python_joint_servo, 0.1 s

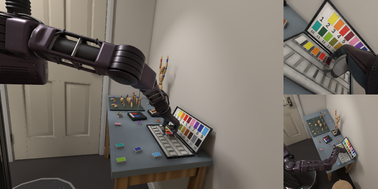R joints 84 39 -116 73 52 -43 77, 626 -249 33, 0 0 -100, 96 -27 0, 24, tips 12 14 104, 13 65 105, 6 36 59, -8 34 52, -18 33 46. Torso joints 586. Base. Camera 177 -667 345, 52 83 -22, 86 -50 12
arm.servo_j([1.469, 0.686, -2.023, 1.280, 0.900, -0.746, 1.344])
arm.gripper.move(0.024)
arm.move_thumb(0.012, 0.014, 0.104)
arm.move_index(0.013, 0.065, 0.105)
arm.move_middle(0.006, 0.036, 0.059)
arm.move_ring(-0.008, 0.034, 0.052)
arm.move_little(-0.018, 0.033, 0.046)
torso.move(0.586)
base.move(0.000, 0.000, 0.000)

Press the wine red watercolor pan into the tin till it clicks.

arm.servo_j([1.464, 0.697, -2.035, 1.317, 0.863, -0.751, 1.390])
arm.gripper.move(0.025)
arm.move_middle(0.006, 0.037, 0.062)
arm.move_ring(-0.008, 0.033, 0.053)
arm.move_little(-0.017, 0.032, 0.049)
